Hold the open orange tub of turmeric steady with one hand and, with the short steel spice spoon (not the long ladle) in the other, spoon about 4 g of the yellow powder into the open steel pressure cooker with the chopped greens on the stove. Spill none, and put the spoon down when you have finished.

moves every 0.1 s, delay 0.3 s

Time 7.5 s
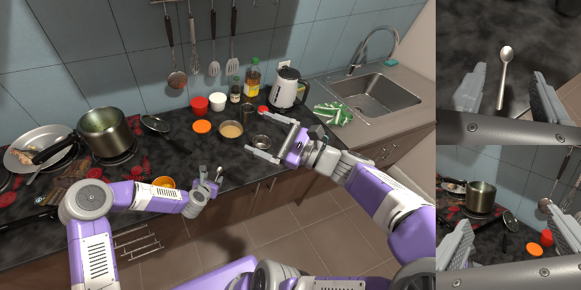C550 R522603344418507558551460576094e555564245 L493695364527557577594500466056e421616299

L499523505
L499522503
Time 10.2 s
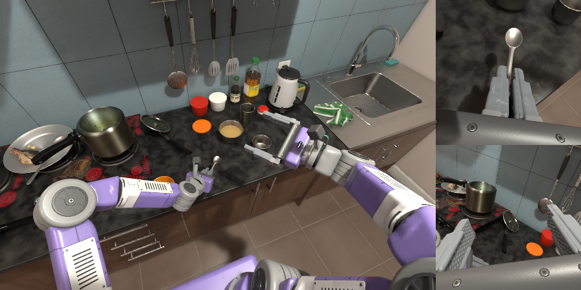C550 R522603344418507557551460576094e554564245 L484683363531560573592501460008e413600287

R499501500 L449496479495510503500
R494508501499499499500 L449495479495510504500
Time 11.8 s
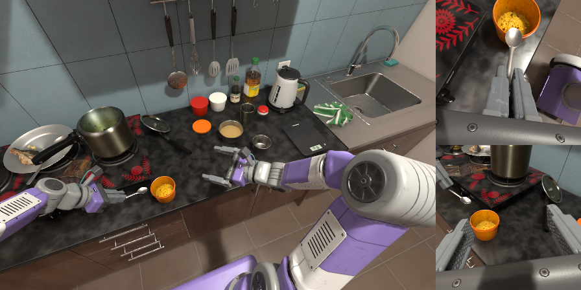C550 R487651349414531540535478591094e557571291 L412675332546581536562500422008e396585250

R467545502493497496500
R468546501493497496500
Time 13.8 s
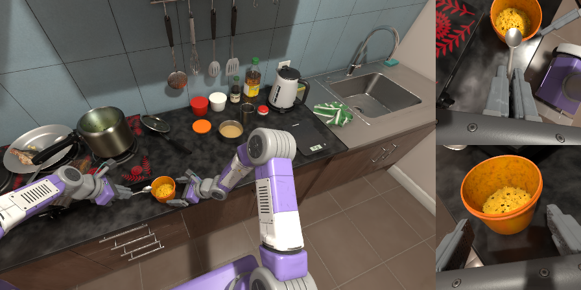C550 R450703351416551520523500597094e530605331 L418676336536589529563500422008e402583255

R486505503 L512500509493500508500
R489504503500500499460 L509501505495500506500
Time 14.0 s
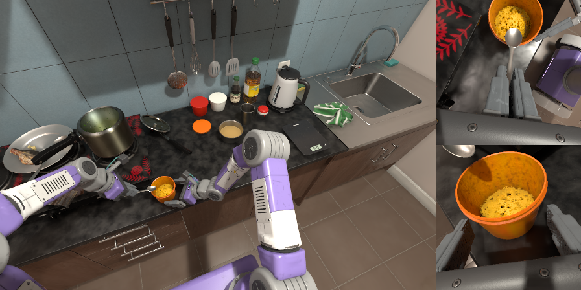C550 R446707352416551520523500597094e526609332 L423676339525594521563501423008e410580263

R494502501500500499460 L506503504496500506500
R498500500500500500460 L504505503496500506500
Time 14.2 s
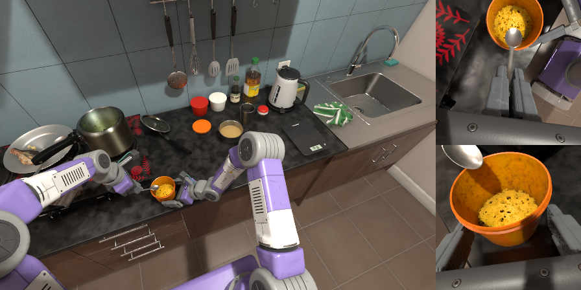C550 R443708352416551520523500597094e525610333 L425676340520596517563501422008e412580265

L504508504495500507500
R500500500500500500460 L506511504494500508500
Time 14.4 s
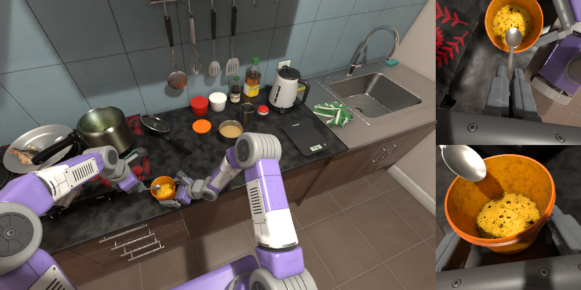C550 R441708353417552520523500597094e523611333 L427676342515598513563501422008e417580270

R500500500500500500490 L506511505493500509500
R500500500500500500490 L506511505493500509500
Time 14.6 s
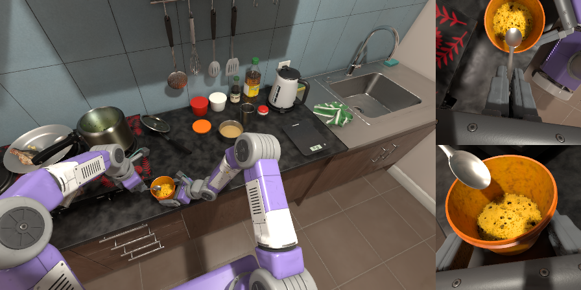C550 R441708353417552520523500597087e523611333 L428678342510599510563501422008e420581273

R500500500500500500490 L505509504494500507500
L504507503496500505500
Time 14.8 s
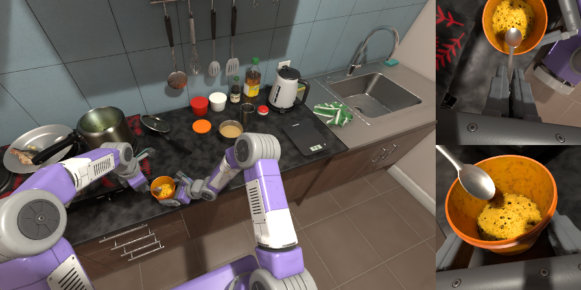C550 R441708353417552520523500597086e523611333 L429680343503600504563501422008e423583277

L502503501498500503500
L501501500
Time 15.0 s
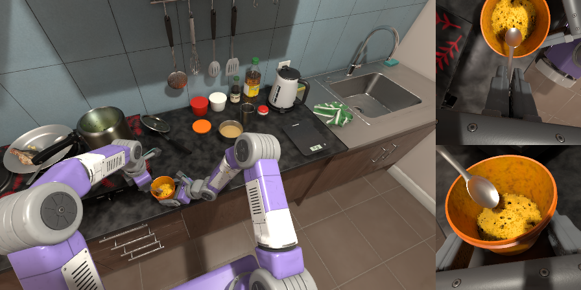C550 R441708353417552520523500597086e523611333 L430683344498600500563501422008e427585281

hold
hold
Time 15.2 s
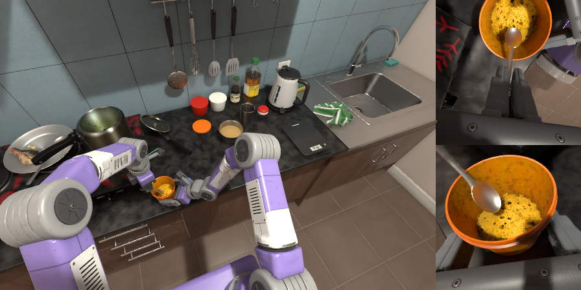C550 R441708353417552520523500597086e523611333 L431683345495600498563501422008e428585282

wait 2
L500504502497500503500
L501508504495500505500
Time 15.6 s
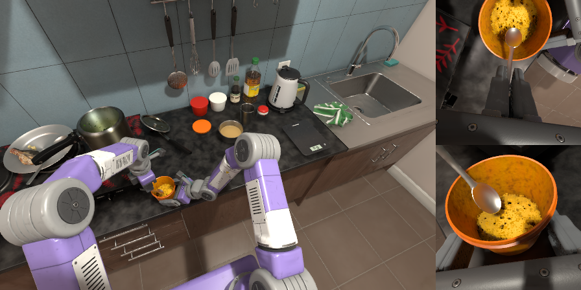C550 R441708353417552520523500597086e523611333 L431684345495600498563501422008e428585282

L504512505495500505500e509513515
L505513505497500504500e507512513
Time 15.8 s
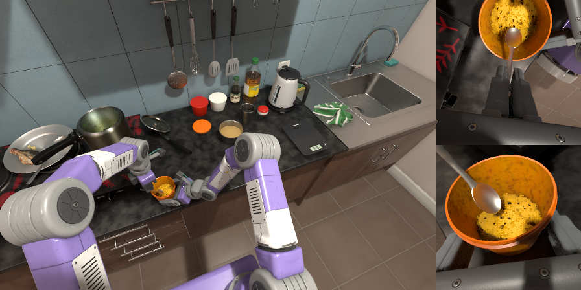C550 R441708353417552520523500597086e523611333 L431684345495600497563501422008e428586282

L505512504500500501500e503508508
L504510504503500497500
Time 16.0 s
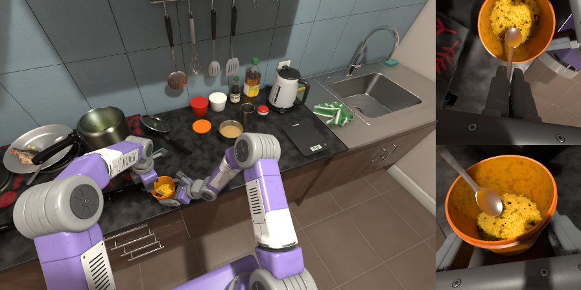C550 R441708353417552520523500597086e523611333 L431686346490599493563501422008e430588285

L504509503506500492500
L503508503509500489500
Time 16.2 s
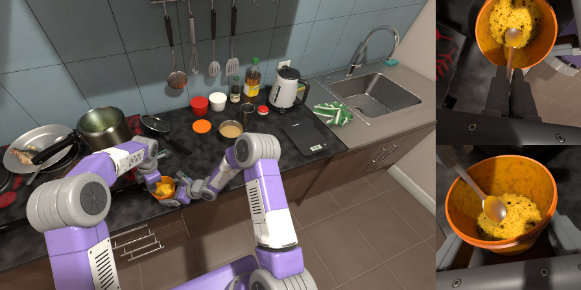C550 R441708353417552520523500597086e523611333 L433689347488599492563501422008e432591289

L504506503511500487500
L504504503512500485500
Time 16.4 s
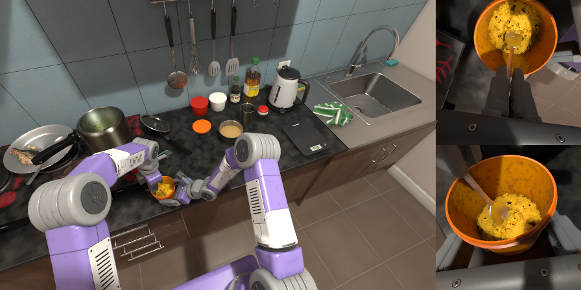C550 R441708353417552520523500597086e523611333 L434691347493600496563501422008e430591288

L501499501512500485500
L496496497512500485500
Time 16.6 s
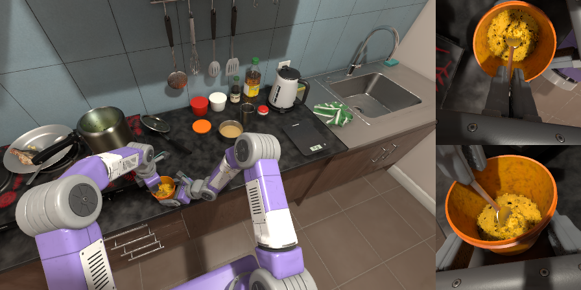C550 R441708353417552520523500597086e523611333 L434693348503600503563501422008e425590286

L495495495512500485500
L495496495512500484500
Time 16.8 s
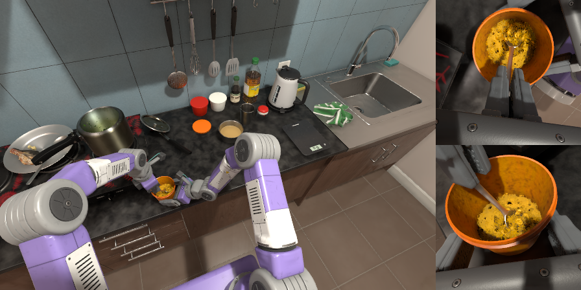C550 R441708353417552520523500597086e523611333 L435693348511599510563501423008e422590284

L495496496512500485500
L495497496512500485500
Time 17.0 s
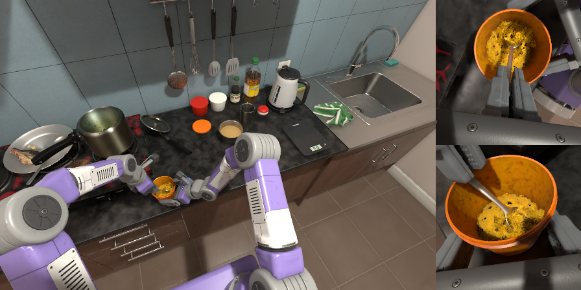C550 R441708353417552520523500597086e523611333 L434692347524595521563501423008e412590277

L495497496511500486500
L494498496510500486500
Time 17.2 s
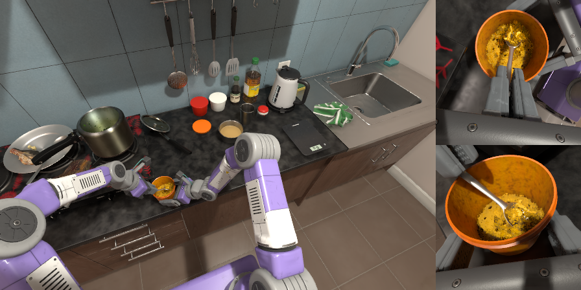C550 R441708353417552520523500597086e523611333 L433691346535589529563500423008e404592272

L495498496508500489500
L496497497507500492500
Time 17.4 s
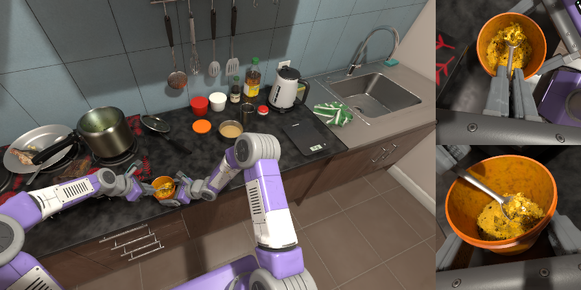C550 R441708353417552520523500597086e523611333 L432690346544582536564500423008e396596266

L498498498
hold
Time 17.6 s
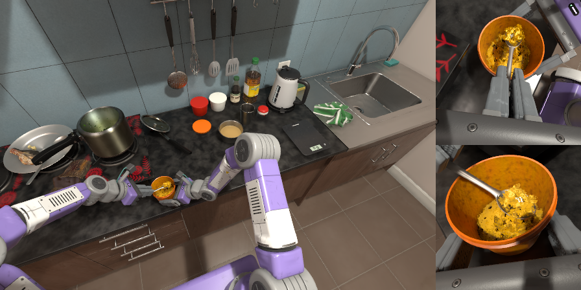C550 R441708353417552520523500597086e523611333 L430690345550576541564500423008e389601262

hold
hold
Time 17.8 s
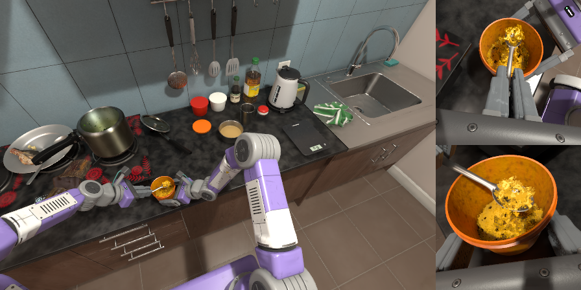C550 R441708353417552520523500597086e523611333 L430689344553573544564500423008e387602260

hold
hold
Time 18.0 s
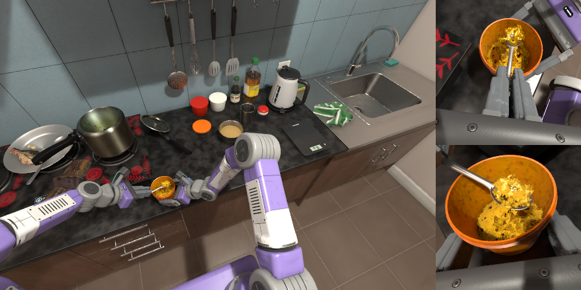C550 R441708353417552520523500597086e523611333 L430689344553573544563500423008e387603259

L499493500501500498500e496502494
L498484501502500497500e495500489
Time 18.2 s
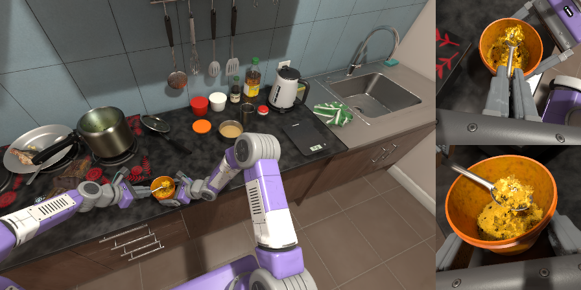C550 R441708353417552520523500597086e523611333 L430689344553573544563500423008e387603259

L497474500504500495500
L496467501505500494500
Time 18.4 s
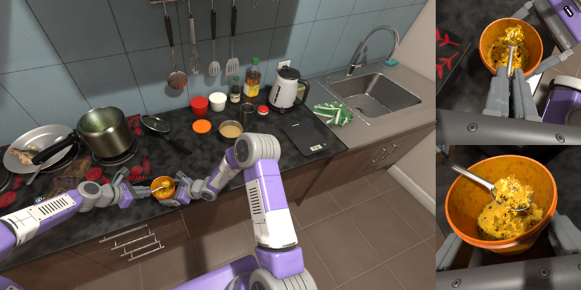C551 R441708353417552520523500597086e523611333 L430688344554572544563500423008e386603258

L493460502505499493500
L490455504505498493500
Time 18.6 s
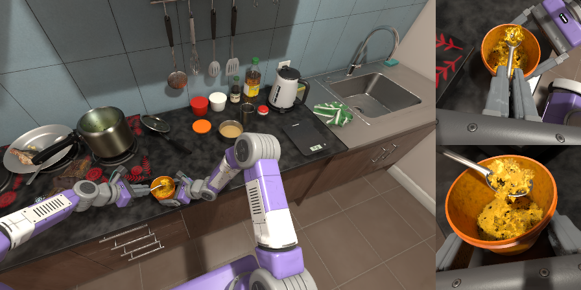C550 R441708353417552520523500597086e523611333 L429685344555570545564500423008e386603257

L483455510504495495500
L475457517503492497500
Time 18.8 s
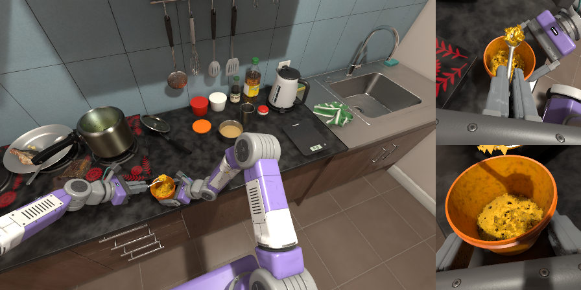C550 R441708353417552520523500597086e523611333 L428675345559564549564500423008e384601251

L470459521501490499500e507488496
L468460523500488500500
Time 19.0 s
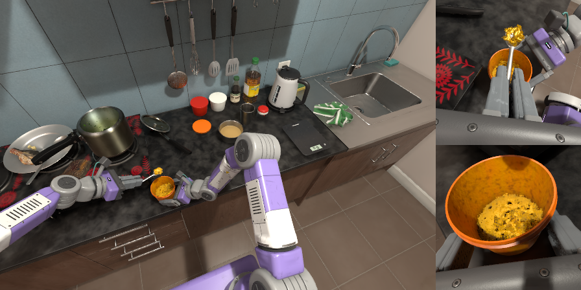C550 R441708353417552520523500597086e523611333 L425667346560561552566499425008e384600249

L467461524500488500500
L466463524501488501500
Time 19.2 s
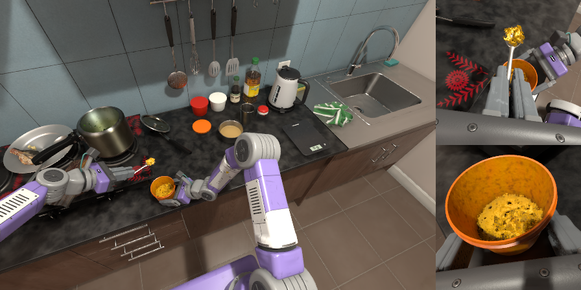C550 R441708353417552520523500597086e523611333 L420658350557559556570499429008e386597247

L463468526502489503500
L460474529502489505500
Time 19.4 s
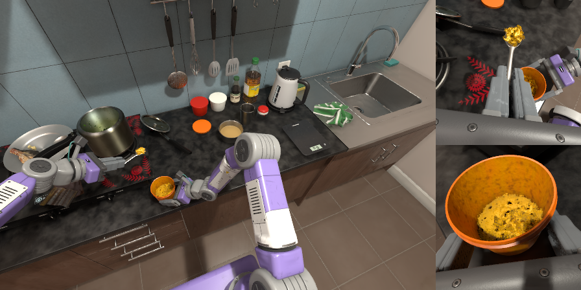C550 R441708353417552520523500597086e523611333 L411647356551560562578499437008e389593248

L457482532502490507500
L455489534502491509500
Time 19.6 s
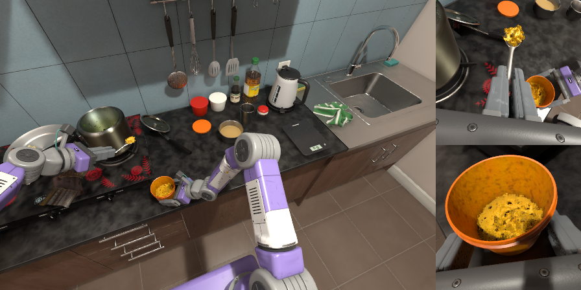C550 R441708353417552520523500597086e523611333 L403640362544560567583501444008e391591250

L454497534503492511500
L455501534504493512500
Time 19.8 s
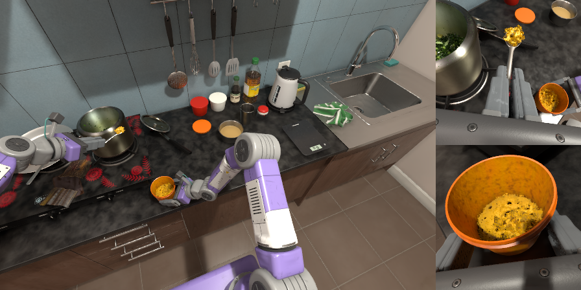C550 R441708353417552520523500597086e523611333 L394636368537561570586506450008e392592255

L459503531504494514500
L465503526504496516500
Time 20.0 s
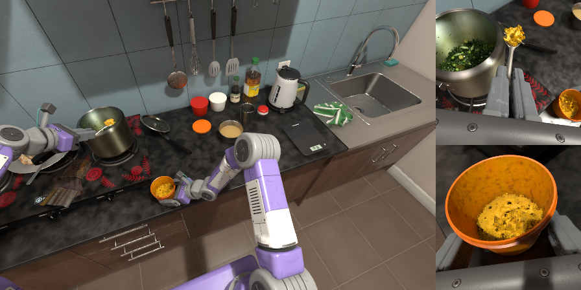C550 R441708353417552520523500597086e523611333 L384634376528562573588513455008e393596262

L479503516505499517500
L491503507505502518500
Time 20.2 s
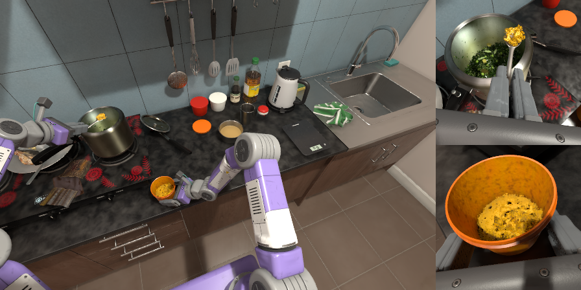C550 R441708353417552520523500597086e523611333 L377635381521562575589520458008e394598266

L497502501505503519500
L499501500505503518500
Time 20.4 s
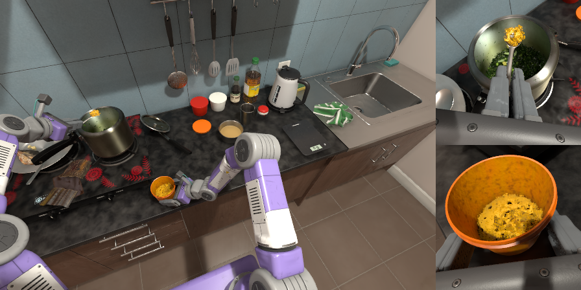C551 R441708352417552520523500597086e523611333 L370635386510561578585535461008e395602272

L500502500505503518500e498491488
L500502500505504518500
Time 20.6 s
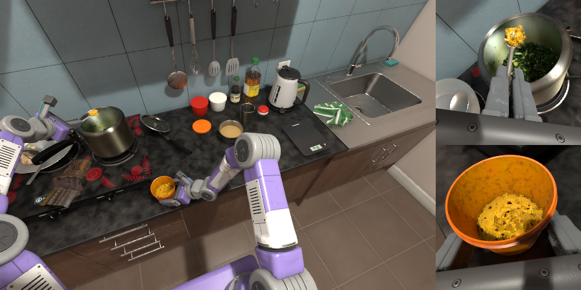C550 R441708353417552520523500597086e523611333 L369636387504559580579548461008e395600270

L500500500505504518500
L500501499505504518500
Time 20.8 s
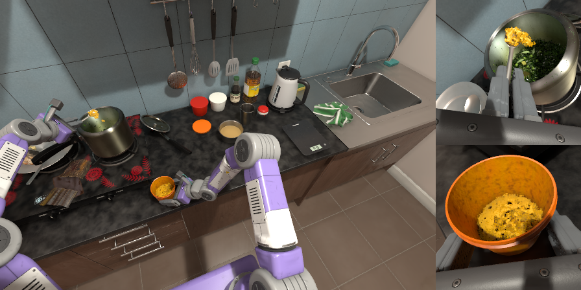C550 R441708353417552520523500597086e523611333 L369636387498556583570560461008e395598268

L501500500505504518500
L500501500505503517500
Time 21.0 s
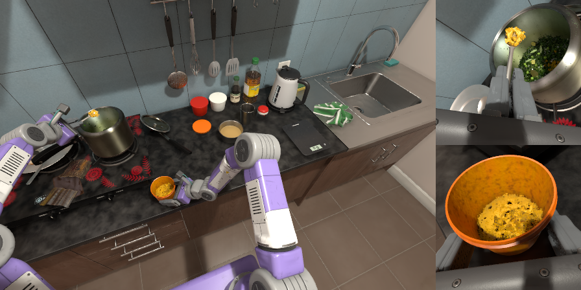C550 R441708353417552520523500597086e523611333 L369636387493553585560570462008e395596266

L500500500505503517500
L500500500505504518500
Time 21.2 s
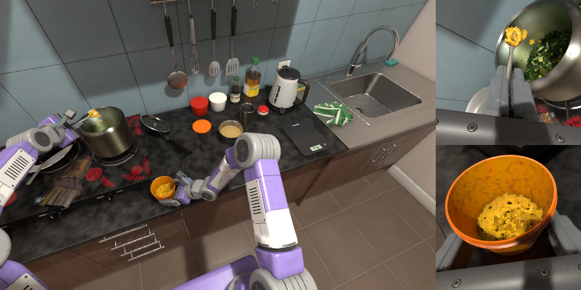C550 R441708353417552520523500597086e523611333 L369636387489548587549579463008e396595265

L501500500505504518500
L501500500505503518500
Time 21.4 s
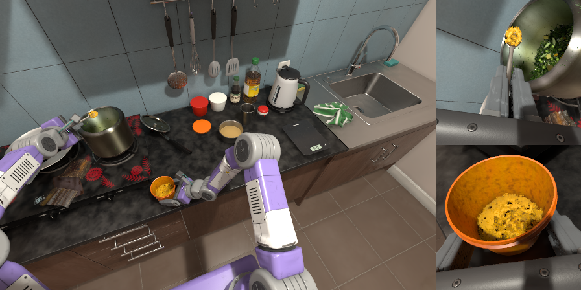C550 R441708353417552520523500597086e523611333 L369636387485543589538586465008e397593264

L501500500504503518500
L501500500504503518500
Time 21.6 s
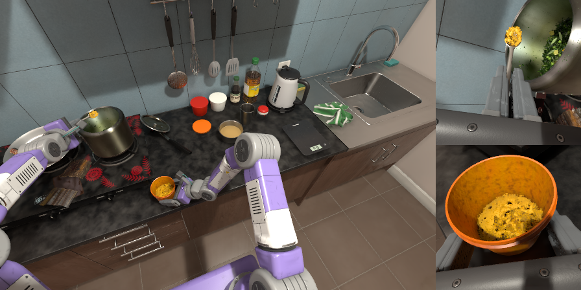C550 R441708353417552520523500597086e523611333 L369636387483538591528590467008e397592264

L501500500505504518500
L501500500505504518500
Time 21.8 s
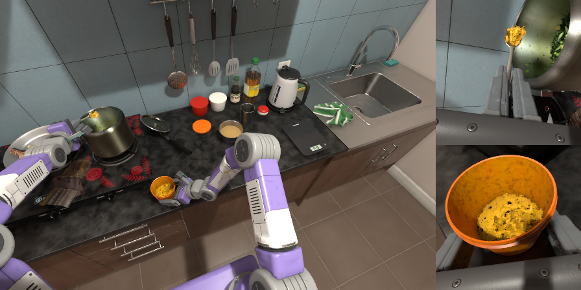C550 R441708353417552520523500597086e523611333 L370636387480533592515594470008e400590265

L501501500505503517500
L502500500505503517500
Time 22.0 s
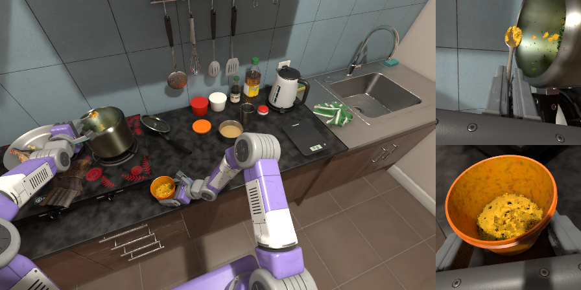C550 R441708353417552520523500597086e523611333 L370636387478527594501596473008e402589266

L502500500505504518500
L502500500505504517500
